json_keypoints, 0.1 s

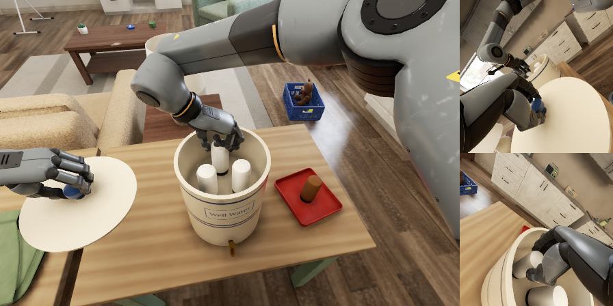R 507 57 270, 0 -1 -100, 20 -98 1, 38, tips 16 19 123, 26 73 125, 6 74 124, -13 40 60. L 345 335 290, 19 -25 -95, -34 89 -30, 25, tips 17 -26 123, 25 -67 125, 6 -67 124, -14 -62 121. Camera 129 6 678, 65 4 -76, 7 -100 0
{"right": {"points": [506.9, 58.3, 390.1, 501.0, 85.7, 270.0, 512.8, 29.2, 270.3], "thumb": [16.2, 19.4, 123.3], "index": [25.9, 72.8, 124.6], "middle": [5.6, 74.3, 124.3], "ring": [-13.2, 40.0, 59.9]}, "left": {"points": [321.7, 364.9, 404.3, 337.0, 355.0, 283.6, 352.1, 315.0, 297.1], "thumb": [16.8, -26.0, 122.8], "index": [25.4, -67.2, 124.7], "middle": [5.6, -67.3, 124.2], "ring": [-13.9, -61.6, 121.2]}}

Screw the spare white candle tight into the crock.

{"right": {"points": [505.4, 58.2, 390.0, 510.8, 78.0, 269.8, 499.3, 36.9, 270.1], "thumb": [19.2, 34.4, 120.3], "index": [24.9, 64.8, 122.6], "middle": [5.6, 66.3, 122.3], "ring": [-13.2, 41.0, 57.9]}, "left": {"points": [320.8, 364.8, 406.7, 338.7, 348.2, 288.2, 348.8, 321.4, 297.3], "thumb": [19.9, -51.3, 114.8], "index": [23.4, -46.7, 116.9], "middle": [5.6, -55.0, 118.8], "ring": [-14.1, -62.1, 121.2]}}
